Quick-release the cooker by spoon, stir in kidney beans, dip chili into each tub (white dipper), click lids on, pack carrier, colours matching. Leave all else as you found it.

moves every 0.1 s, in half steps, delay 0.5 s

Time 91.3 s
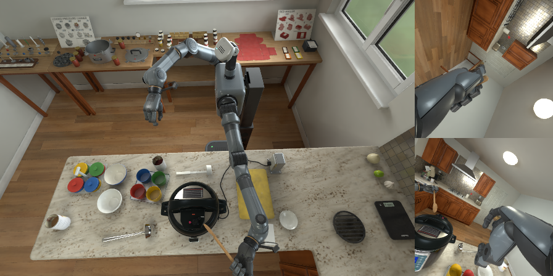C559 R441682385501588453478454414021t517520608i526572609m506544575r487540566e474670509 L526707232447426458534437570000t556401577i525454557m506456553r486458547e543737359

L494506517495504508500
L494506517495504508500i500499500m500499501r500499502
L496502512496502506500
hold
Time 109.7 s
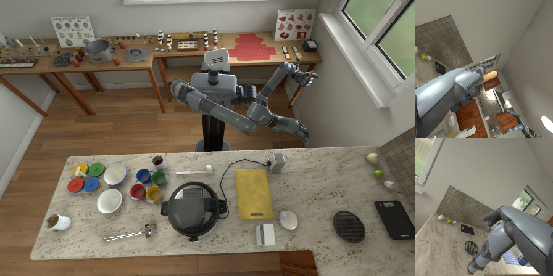C559 R597682366547588495582454467096t517489622i529605624m506603625r483601622e478670415 L646699467451465420415500552000t557401577i525454557m506456553r486458547e590782493

R419544473477504479500t500509503i500498501m500499500r501493500
R396554469473506474500t500512503i500497501m500499500
R394552468473506474500t500501500i500497500m500496500r500498500
R401554469474506476500t500502500i500495500m500491500r500496500
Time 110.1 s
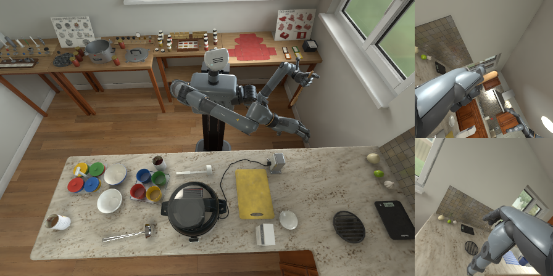C559 R597682366547588495582454467096t516487622i529605624m506607625r482607621e478670415 L646699467451465420415500552000t557401577i525454557m506456553r486458547e590782493

R410554470476506477500t500504499i499494500m500489500r501493500
R412554471477508479500t500509500i499491500m500489500r501490500
R408552471479510478500t500502500i500499500m500501500r500496500
R402546473482514481500t500499500i500501500m500499500
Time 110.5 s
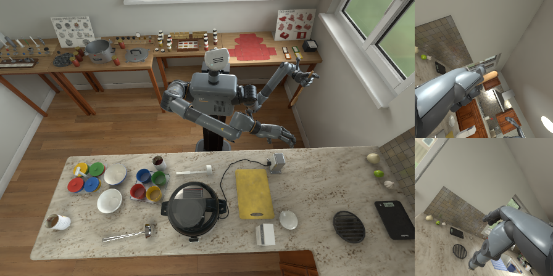C559 R582691360559578480573438472090t517497625i529602625m506605625r483600621e458673409 L646699467451465420415500552000t557401577i525454557m506456553r486458547e590782493

R400542474487516482500t500503500i500497500m500496500r500496500
R403534477490518485500t500506500i499490500m500493500e435602537
R404532479492522486500t500509500e440576544
R406526482497526486500t500503500i500497500m500495500r500496500e441544548
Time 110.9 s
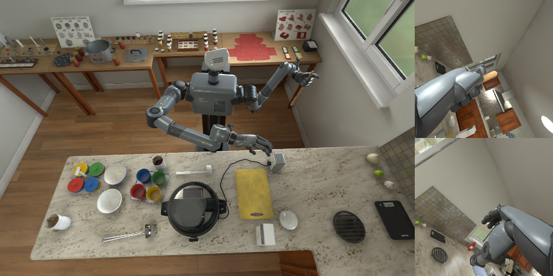C559 R562702354569562462560422481074t517502624i528592625m506592625r483592621e433696402 L646699467451465420415499552000t557401577i525454557m506456553r486458547e590782493

R406524482502528489500t500502500i500498500m500496500r500496500e442522550
R404516485505530490500t500499500i500501500m500500499e446492548
R403512486507534491500t500504500i500498500m500500499e444474551
R405508487511534494500t500502500m500499500e452462548 L500500500
